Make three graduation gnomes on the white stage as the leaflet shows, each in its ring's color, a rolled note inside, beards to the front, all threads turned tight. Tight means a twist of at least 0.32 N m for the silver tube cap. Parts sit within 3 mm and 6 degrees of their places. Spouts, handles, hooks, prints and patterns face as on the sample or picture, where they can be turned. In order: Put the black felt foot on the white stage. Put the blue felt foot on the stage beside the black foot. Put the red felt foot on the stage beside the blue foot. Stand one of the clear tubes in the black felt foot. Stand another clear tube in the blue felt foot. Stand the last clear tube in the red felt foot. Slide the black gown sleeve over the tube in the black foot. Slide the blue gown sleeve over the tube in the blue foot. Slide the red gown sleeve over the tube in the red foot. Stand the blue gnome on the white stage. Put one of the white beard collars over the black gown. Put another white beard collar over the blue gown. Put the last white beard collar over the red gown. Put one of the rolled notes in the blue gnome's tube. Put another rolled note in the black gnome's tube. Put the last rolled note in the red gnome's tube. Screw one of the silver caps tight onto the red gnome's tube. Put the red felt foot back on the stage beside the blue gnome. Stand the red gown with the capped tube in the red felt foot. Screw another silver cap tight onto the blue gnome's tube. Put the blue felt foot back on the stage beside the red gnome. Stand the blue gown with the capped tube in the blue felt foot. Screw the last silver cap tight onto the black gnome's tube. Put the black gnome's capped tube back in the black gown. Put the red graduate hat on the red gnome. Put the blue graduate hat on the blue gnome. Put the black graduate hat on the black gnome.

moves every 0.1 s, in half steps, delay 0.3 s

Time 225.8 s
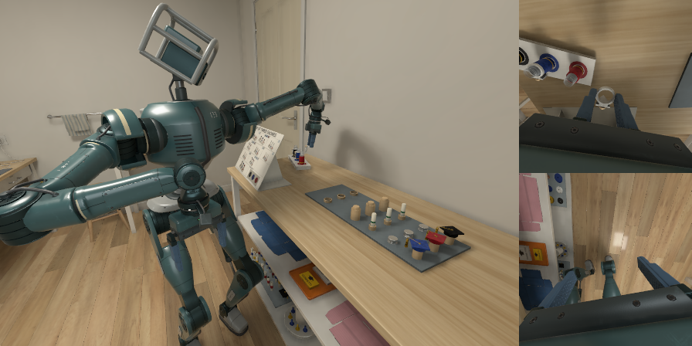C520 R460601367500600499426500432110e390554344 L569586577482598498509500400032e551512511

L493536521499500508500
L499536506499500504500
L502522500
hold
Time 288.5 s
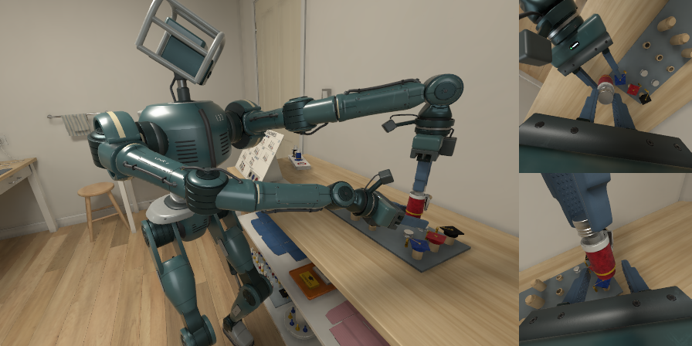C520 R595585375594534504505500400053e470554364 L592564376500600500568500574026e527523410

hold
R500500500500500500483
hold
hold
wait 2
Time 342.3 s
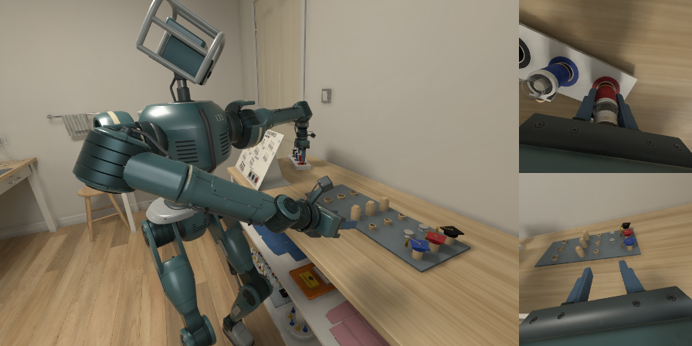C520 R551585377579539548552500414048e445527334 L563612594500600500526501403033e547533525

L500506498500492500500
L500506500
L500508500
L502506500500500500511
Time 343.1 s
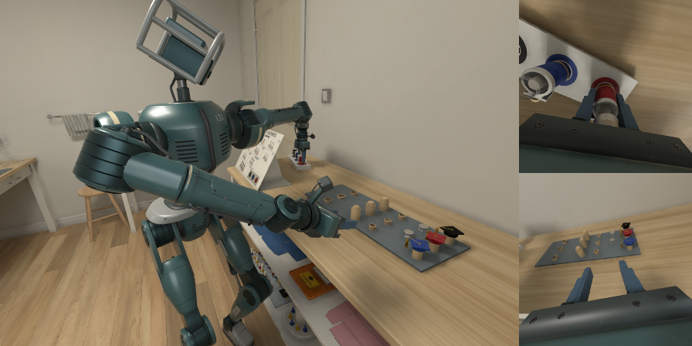C520 R551585377579539548552500414048e445527334 L563614594500600500530500405039e547533525

L500492500
L500482500
L500464500
L500450502
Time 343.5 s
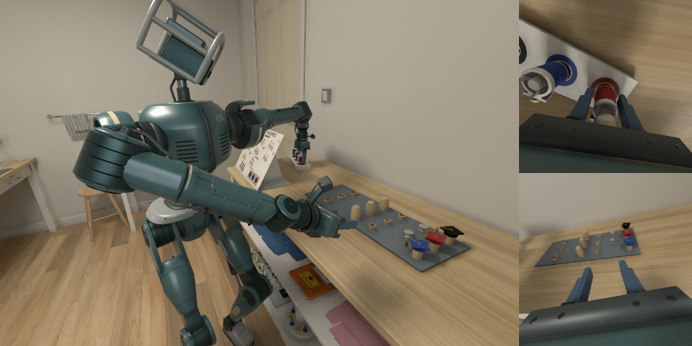C520 R551585377579539548552500414048e445527334 L563614594500600500530500405044e547533525

L500444502
L500446500
L500458500
L500474500
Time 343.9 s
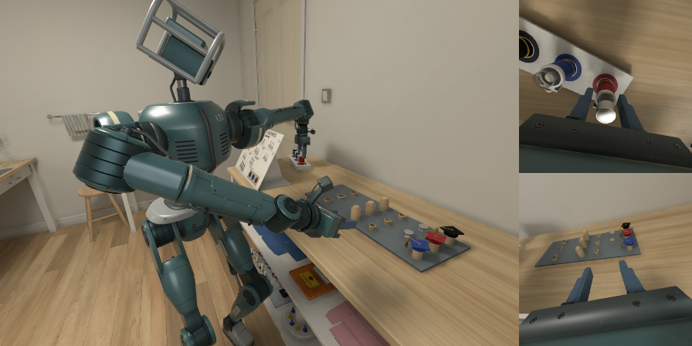C520 R551585377579539548552500414048e445527334 L563605594500600501530501405044e549532523

L498490500
hold
L500500500
hold
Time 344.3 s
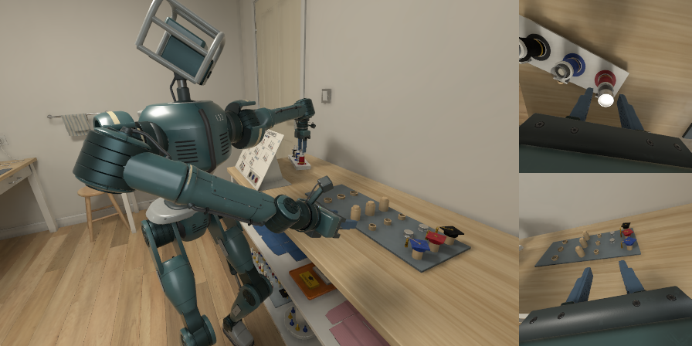C520 R551585377579539548552500414048e445527334 L563598594500600500530501405044e550530521

hold
hold
L500500500500500500490
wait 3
L500500500500500500482
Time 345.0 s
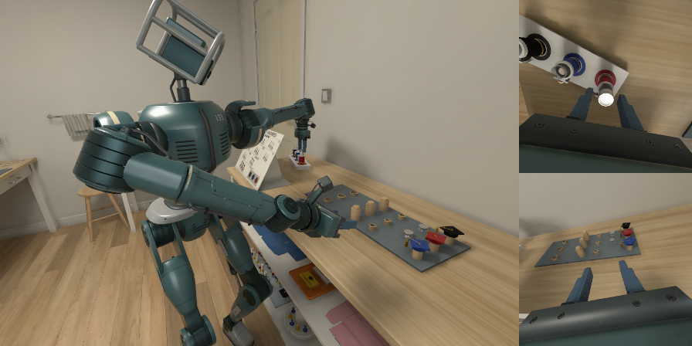C520 R551585377579539548552500414048e445527334 L563597594500600500530500405042e550530521

hold
hold
hold
hold
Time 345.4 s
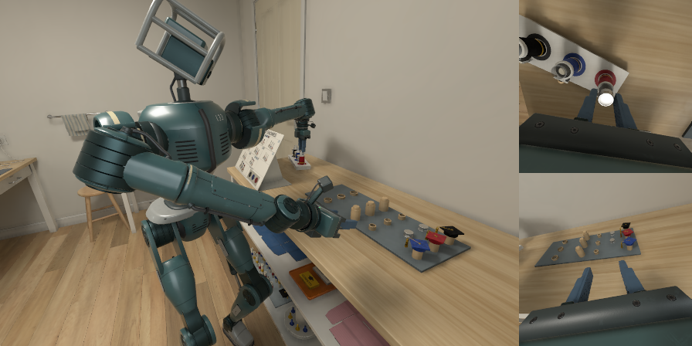C520 R551585377579539548552500414048e445527334 L563597594500600500530500405027e550530521

hold
hold
L498498500501500496500
L496496499501500492500
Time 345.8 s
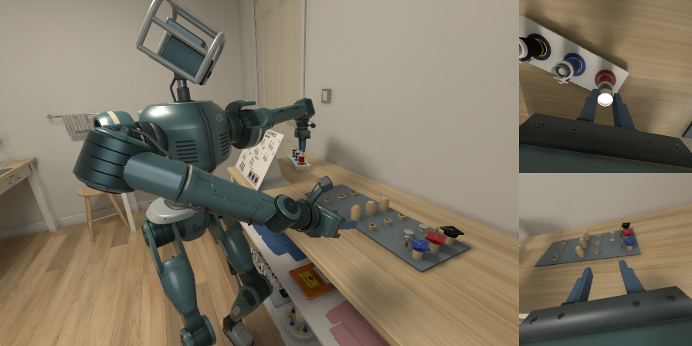C520 R551585377579539548552500414048e445527334 L563597594500600500530500405026e550530521

L496496499504500488500e503482492
L494498499504500488500
L496500498503500492500
L498504500
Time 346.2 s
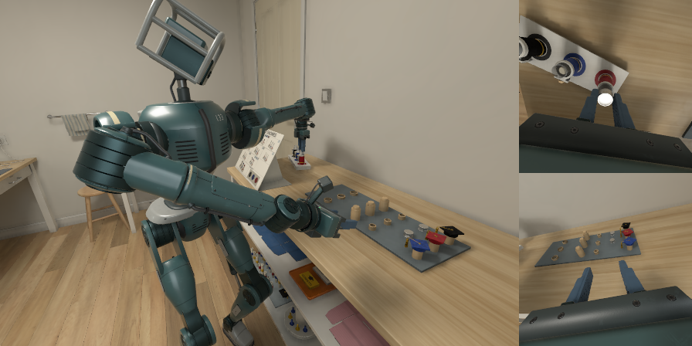C520 R551585377579539548552500414048e445527334 L562597594503600501530500405026e550529521

L498504500
L496502499
L498502500499500504500
L504504501497500510500
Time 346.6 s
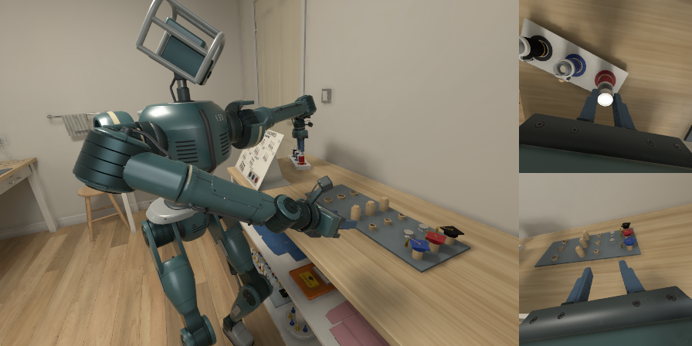C520 R551585377579539548552500414048e445527334 L561597594508600503530500405026e551527519

L510506503494500515500
L512506504494500515500
L508504503497500510500
hold
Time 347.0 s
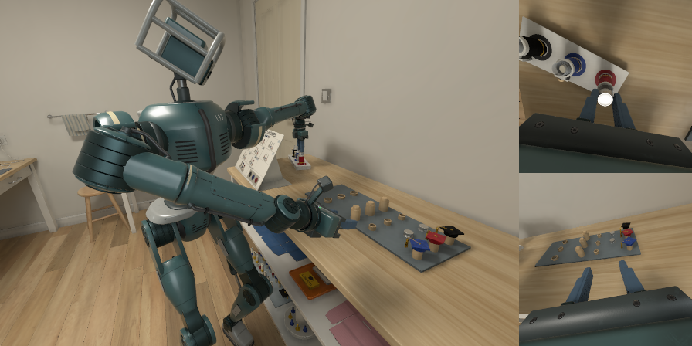C520 R551585377579539548552500414048e445527334 L562597594505600502530500405026e551527520

hold
hold
L500504500500516500500
L500504500500532500500
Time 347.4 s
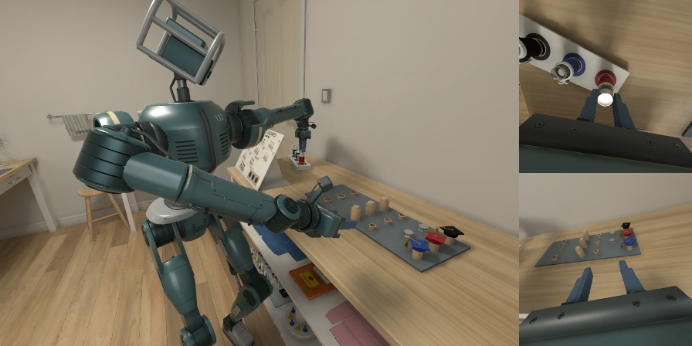C520 R551585377579539548552500414048e445527334 L563598594497600499530500405026e549530523

L502504500500536500500
L502504500500528500500
L500504500500504500500
L500504500500480500500
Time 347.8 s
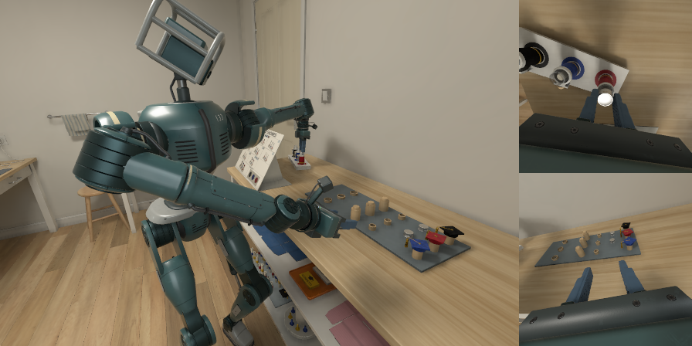C520 R551585377579539548552500414048e445527334 L563598594497600500516500401026e549530522

L500504500500468500500
L500502500500466500500
L500502500500478500500
hold
